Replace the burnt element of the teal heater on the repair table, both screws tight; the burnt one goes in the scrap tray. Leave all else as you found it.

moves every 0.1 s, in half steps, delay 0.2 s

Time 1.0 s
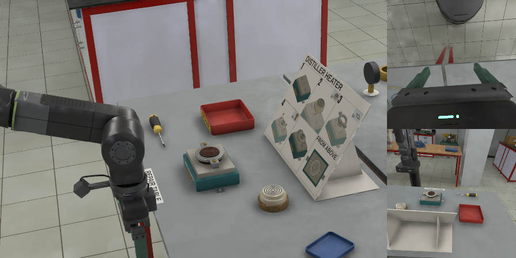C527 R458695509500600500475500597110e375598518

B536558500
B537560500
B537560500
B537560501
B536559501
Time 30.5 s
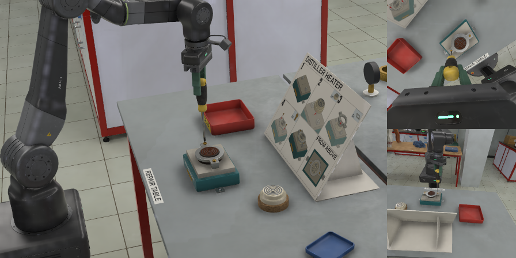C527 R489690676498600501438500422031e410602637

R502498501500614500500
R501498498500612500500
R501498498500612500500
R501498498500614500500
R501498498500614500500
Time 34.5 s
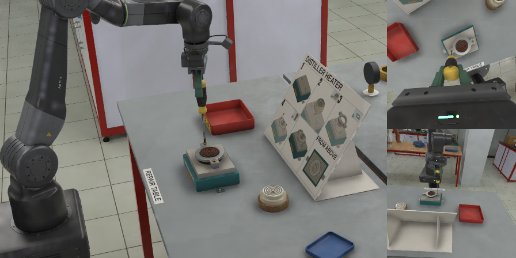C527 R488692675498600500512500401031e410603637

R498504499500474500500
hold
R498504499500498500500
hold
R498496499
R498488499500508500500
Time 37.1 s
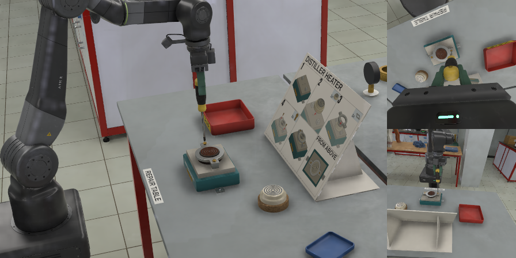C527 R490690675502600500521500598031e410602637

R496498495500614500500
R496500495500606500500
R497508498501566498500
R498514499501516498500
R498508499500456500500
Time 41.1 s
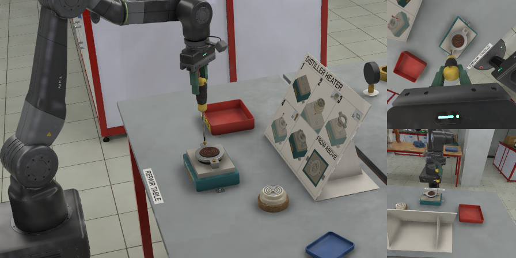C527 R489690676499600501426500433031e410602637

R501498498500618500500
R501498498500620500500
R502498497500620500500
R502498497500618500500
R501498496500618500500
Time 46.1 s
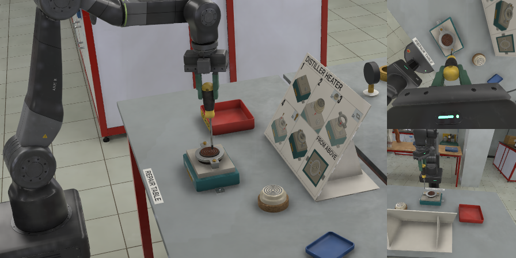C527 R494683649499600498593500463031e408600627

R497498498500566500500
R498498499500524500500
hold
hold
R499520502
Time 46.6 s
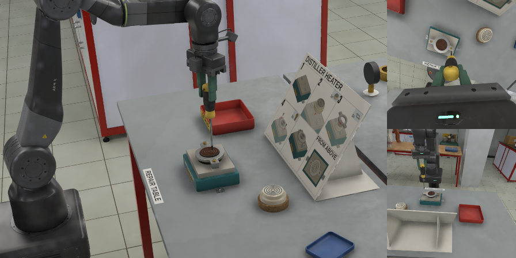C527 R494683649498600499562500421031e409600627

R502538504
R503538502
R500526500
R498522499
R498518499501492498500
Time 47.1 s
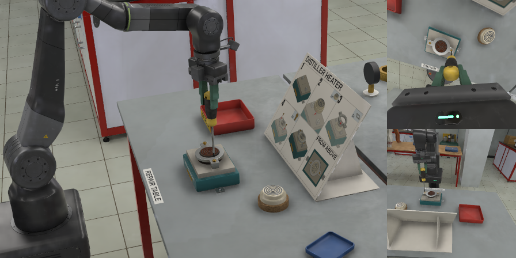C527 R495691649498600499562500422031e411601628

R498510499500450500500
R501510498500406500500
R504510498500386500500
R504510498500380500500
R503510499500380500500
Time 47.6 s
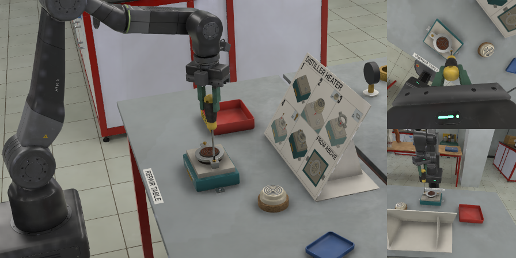C527 R495692649499600498595500468031e412601629

R504510501500380500500
R503508502500380500500
R503508502500380500500
R501508503500380500500
R501508503500380500500
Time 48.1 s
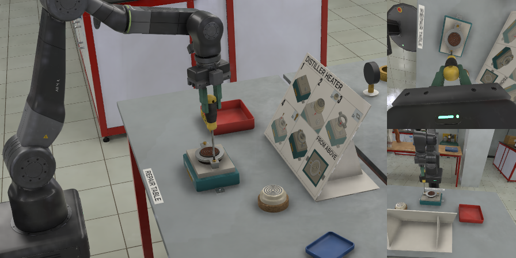C527 R497693649501600499561500579031e412601629

R499508504500378500500
R499508504500378500500
R499508504500380500500
R498508503500380500500
R495508504500380500500
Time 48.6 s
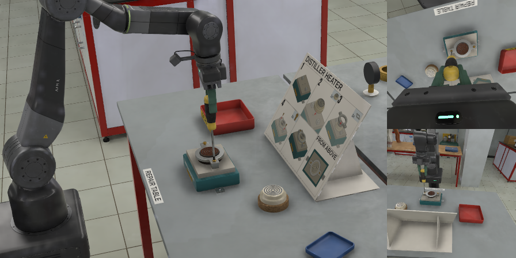C527 R497693650502600500465500594031e412601629

R495508504500380500500
R496508502500380500500
R494508501500380500500
R494508498500380500500
R494508498500380500500
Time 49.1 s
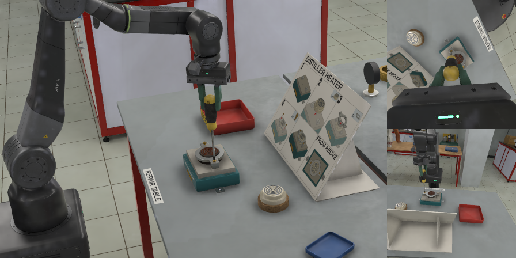C527 R496693651501600502400500509031e412601629

R496508499500380500500
R497508498500380500500
R495508497500380500500
R496508495500380500500
R498508496500378500500
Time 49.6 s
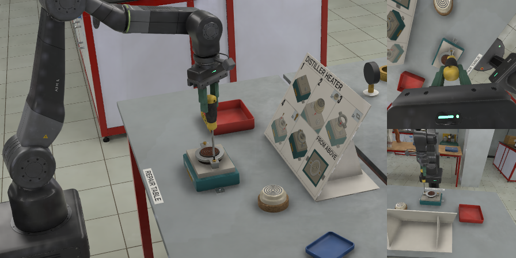C527 R495693650499600501448500414031e411601629

R499508494500388500500
R499508497500430500500
R498508499500474500500
hold
hold
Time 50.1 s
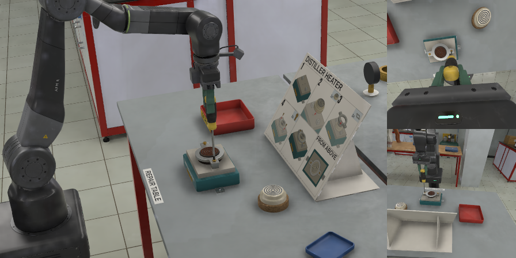C527 R495692650499600500522500402031e411601629

R500498500
R500488500500508500500
R499486502500548500500
R499492502500590500500
R499498502500608500500
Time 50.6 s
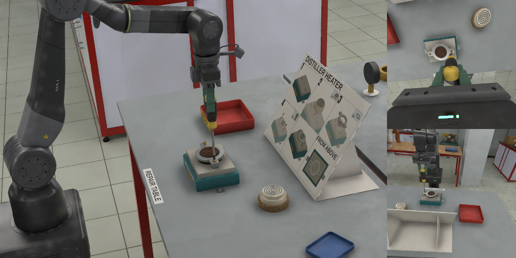C527 R495691650499600500507500400031e411601628

R499498502500612500500
R499498502500612500500
R501498503500612500500
R502498501500614500500
R502498501500614500500
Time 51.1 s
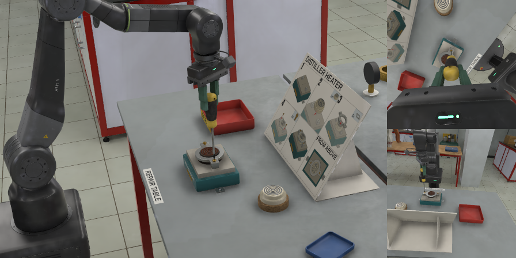C527 R495691651499600501417500444031e411601628

R503498499500612500500
R501498498500612500500
R501500498500614500500
R501498498501614498500
R501498496500612500500
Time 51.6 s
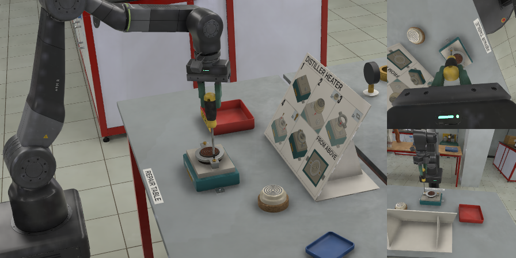C527 R496691651501600501411500546031e411601629

R499498494500612500500
R501500496500614500500
R498498496500614500500
R498498496500614500500
R498498496501614498500
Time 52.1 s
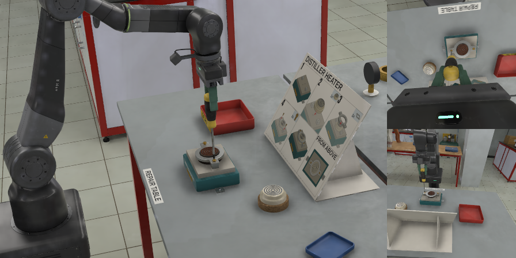C527 R497691650502600500498500600031e411601629

R496498495501612498500
R495498494500612500500
R495498497500614500500
R497500498500606500500
R496508499501566498500
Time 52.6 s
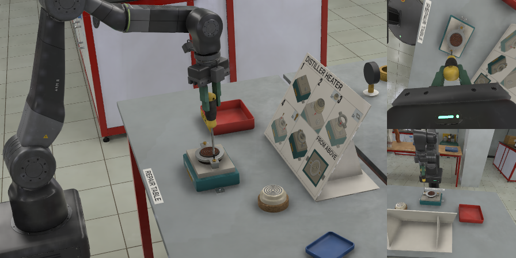C527 R496691649501600498587500550031e411601629

R497514498501516498500
R498510499500456500500
R502504501500410500500
R503504502500388500500
R501504503500384500500
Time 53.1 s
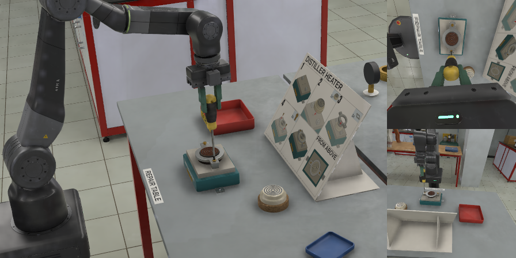C527 R496692649501600498584500554031e412601629

R501504503500386500500
R499506504500386500500
R499506504500384500500
R498504503500384500500
R498504503500384500500
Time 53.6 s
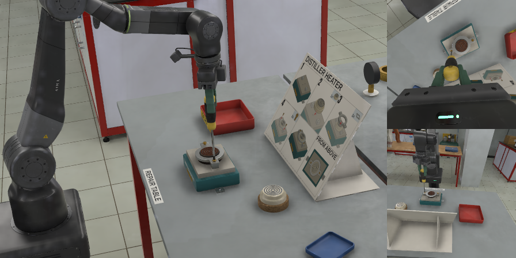C527 R497692650502600500493500600031e412601629

R496504502500384500500
R496504502500384500500
R496504502500386500500
R494504501500386500500
R494504501500384500500
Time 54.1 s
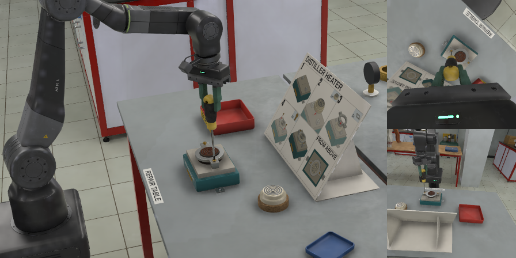C527 R496692651501600502409500542031e412601629

R496504499500384500500
R496504499500384500500
R495504497500384500500
R495506497501384498500
R495506497501386498500
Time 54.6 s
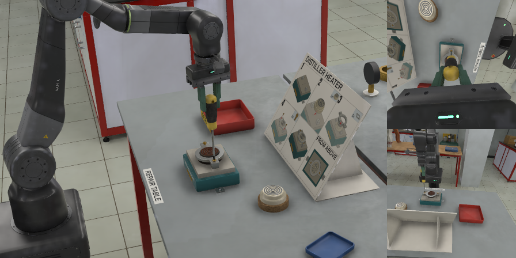C527 R495692651499600501420500440031e412601629

R498504496500386500500
R498504496500384500500
R498504496500392500500
R499504497500432500500
R500506500500474500500
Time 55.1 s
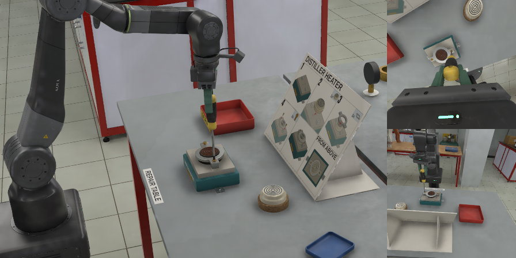C527 R495692650499600500512500401031e411601629

hold
R498506499
R498504499
R498496499
R500488500500508500500
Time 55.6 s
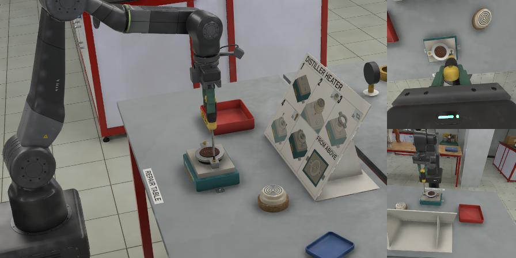C527 R495692650498600500522500403031e412601629

R499486502500548500500
R498492503500590500500
R498498503500608500500
R499500502500612500500
R499500502500612500500
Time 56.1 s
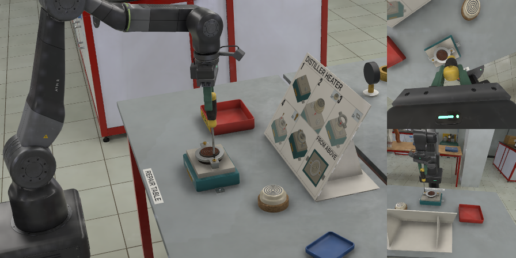C527 R495691650498600500467500406031e411601629

R500498500501612498500
R502498501501614498500
R502498501500614500500
R503498499500614500500
R501498498500612500500
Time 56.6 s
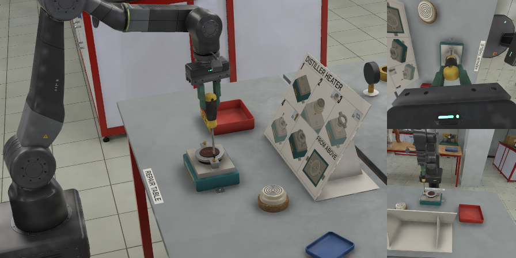C527 R496691651500600502400500494031e411601628

R501498498500612500500
R501498498500614500500
R501498496502614501500
R501498496503614499500
R501498496500612500500
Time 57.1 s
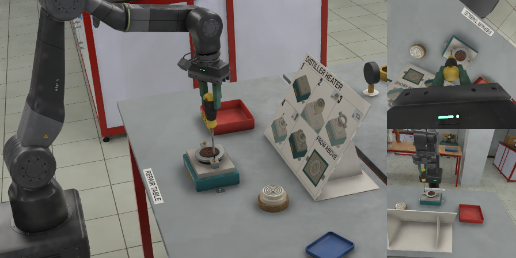C527 R497691650501600501447500585031e411601628

R498498496500612500500
R498498496500614500500
R496498495500614500500
R496498495500614500500
R496498495500612500500
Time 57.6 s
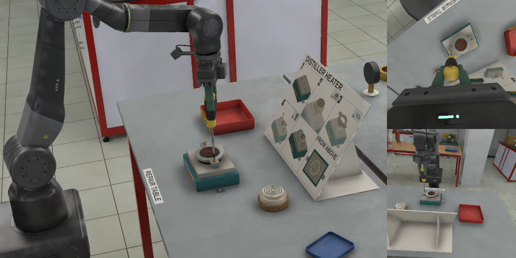C527 R497691650501600499540500592031e411601629

R495498497500612500500
R495500497501606498500
R497508498501566498500
R498514499500516500500
R500510500500456500500
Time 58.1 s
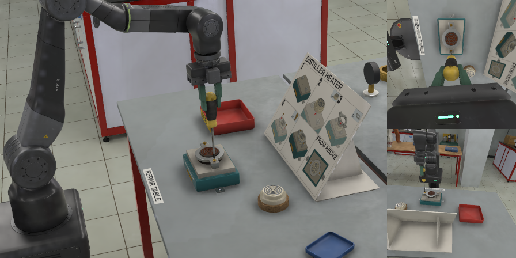C527 R496692649500600498597500524031e411601629

R502504501500410500500
R501504503500390500500
R501504503500386500500
R501504503500384500500
R501504503500384500500
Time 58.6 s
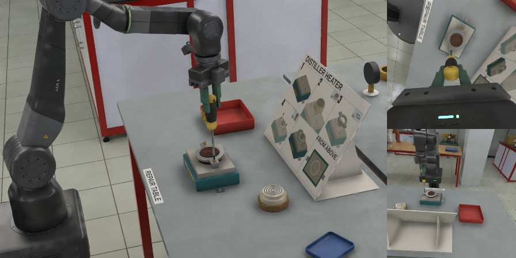C527 R497692650502600499545500589031e412601629

R498504503500384500500
R498504503500384500500
R498504503500386500500
R496504502500386500500
R496504502500384500500
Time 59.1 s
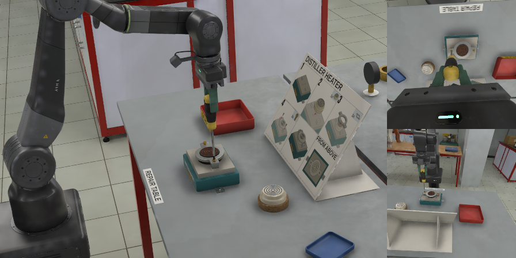C527 R497692650502600501453500588031e412601629

R496504502500384500500
R494504501500384500500
R494504501500384500500
R494504498501386498500
R494504498500386500500
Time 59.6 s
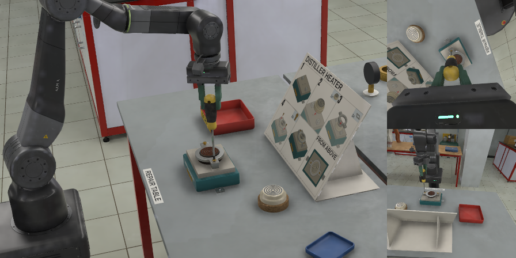C527 R496692651500600502401500490031e412601629

R494504498500384500500
R497504498500384500500
R496504495500384500500
R498504496500384500500
R498504496500386500500
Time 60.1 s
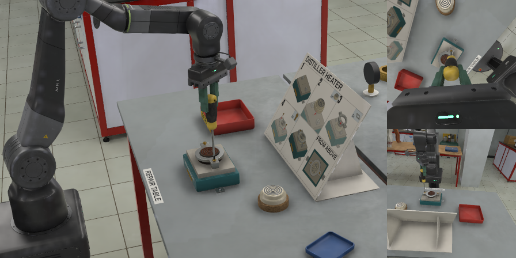C527 R495692650498600501462500408031e412601629

R498504496500394500500
R498504496501432498500
R498504499501474498500
R500504500500494500500
hold
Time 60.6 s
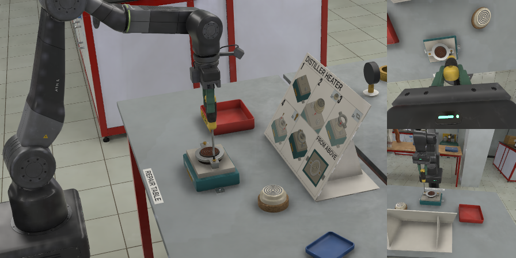C527 R495692650499600500522500402031e411601629

hold
R498496499
R498488499501508498500
R497486501500546500500
R498492503500590500500
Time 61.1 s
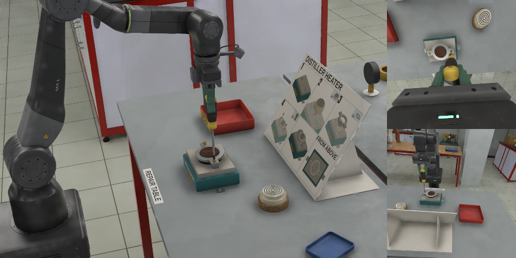C527 R495691650498600500520500402031e411601628

R499498504500610500500
R499500502500612500500
R499498502500612500500
R499498502500612500500
R502498501500614500500
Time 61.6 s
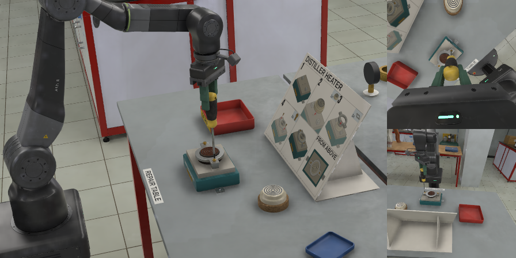C527 R495691651499600501431500428031e411601628

R502498501500614500500
R503498499500612500500
R501498498501612498500
R501498498501614498500
R501498498500614500500
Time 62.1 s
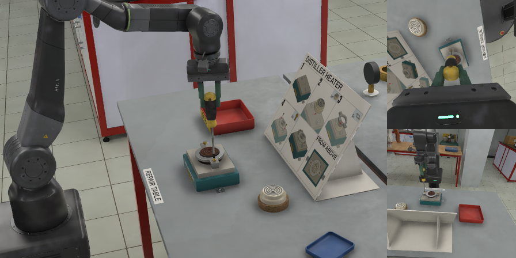C527 R496691651501600502403500526031e411601628

R502498497500614500500
R501498496500614500500
R499498494502612501500
R498498496502612501500
R498500496500614500500
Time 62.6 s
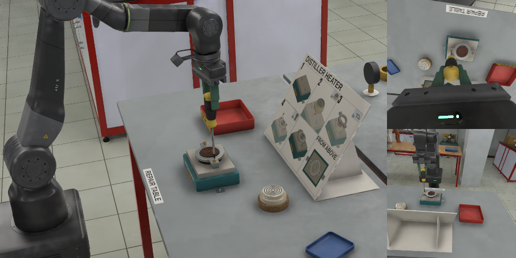C527 R497690650502600500487500599031e411601628

R498500496500614500500
R496498495500612500500
R496496495500612500500
R495498497501614498500
R495500497501606498500
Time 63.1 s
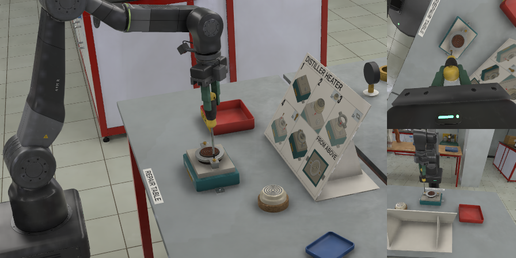C527 R497690649501600499581500559031e411601629

R495508497500566500500
R498514499500516500500
R500510500500456500500
R502504501500410500500
R501504503500390500500
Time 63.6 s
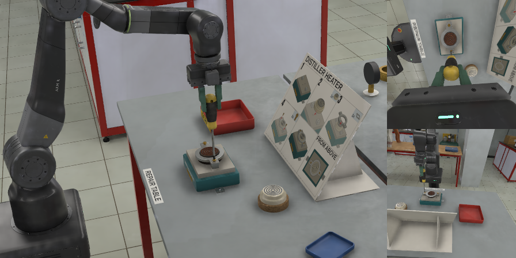C527 R496692649501600498593500536031e412601629

R501504503500384500500
R501504503500384500500
R501504503500384500500
R498504503500384500500
R498504503500386500500
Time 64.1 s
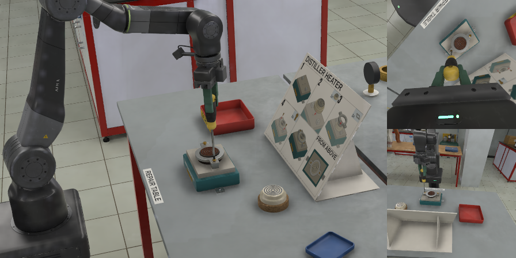C527 R497692650502600500514500599031e412601629

R498504503500386500500
R498504503500384500500
R496504502498384499500
R494504501498384499500
R494504501500384500500
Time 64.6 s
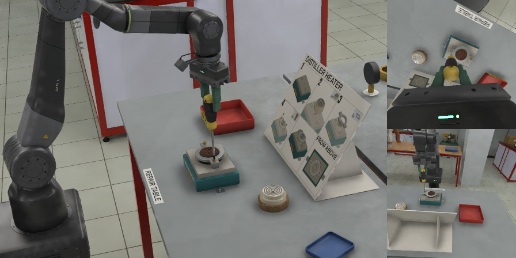C527 R496692651501600501420500560031e412601629

R496504499500384500500
R496504499500386500500
R494504498500386500500
R495504497501384498500
R495504497501384498500
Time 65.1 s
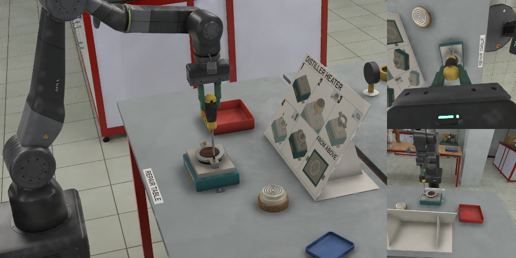C527 R495692651499600502414500450031e412601629

R497504498500384500500
R498504496500384500500
R498504496500384500500
R498504496500392500500
R499504497500432500500
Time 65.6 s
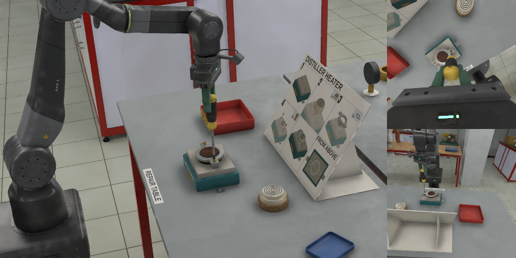C527 R495692650498600500503500400031e412601629

R498504499
hold
hold
R498496499500498500500
R498488499500506500500
R497486501500546500500
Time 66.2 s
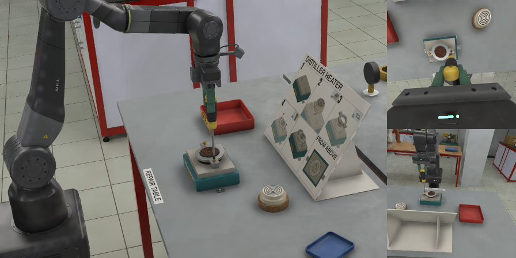C527 R495692650498600500522500402031e412601629

R498492503501590498500
R498498503501610498500
R499498502500612500500
R501498503500612500500
R501498503500612500500
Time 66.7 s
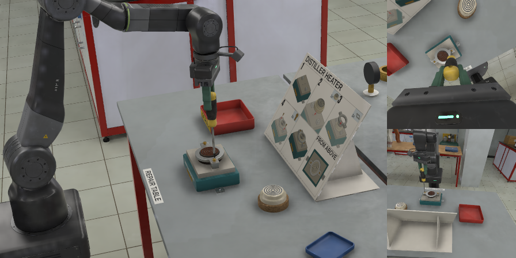C527 R495690650499600501448500415031e411601628

R502498501500614500500
R502498501500614500500
R503500499500612500500
R501500498500612500500
R501498498501614498500
